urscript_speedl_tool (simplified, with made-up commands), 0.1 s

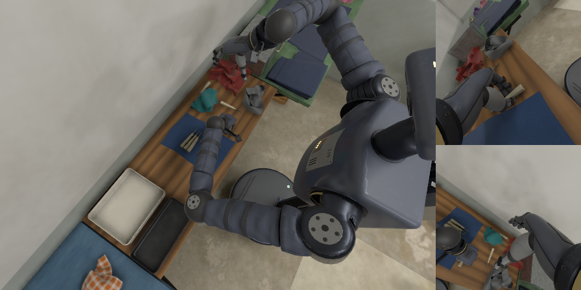R 74 513 484, 0 100 0, -86 0 51, 96, tips 15 -12 123, 21 106 124, 4 106 125, -13 107 122, -28 104 102. L 106 860 430, 0 100 -1, -58 -1 -82, 9, tips 16 -33 125, 22 -58 126, 4 -56 125, -13 -53 122, -27 -54 110. Base. Camera 876, 6 92 38, 100 -7 0

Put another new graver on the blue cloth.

right: speedl(in_tool([-0.059, -0.003, 0.049, 0.00, 0.00, -0.31]), a=5)
right: rq_move(6)
right: set_thumb([0.000, 0.000, 0.000])
right: set_index([0.000, 0.000, 0.000])
right: set_middle([0.000, 0.000, 0.000])
right: set_ring([0.000, -0.010, 0.000])
right: set_little([0.000, -0.010, 0.005])
left: speedl(in_tool([-0.007, 0.004, -0.071, -0.01, 0.01, -0.15]), a=5)
left: rq_move(255)
left: set_thumb([0.000, 0.000, 0.000])
left: set_index([0.000, 0.000, 0.000])
left: set_middle([0.000, 0.000, 0.000])
left: set_ring([0.000, 0.000, 0.000])
left: set_little([0.000, 0.000, 0.000])
set_base([0.000, 0.000, 0.00])
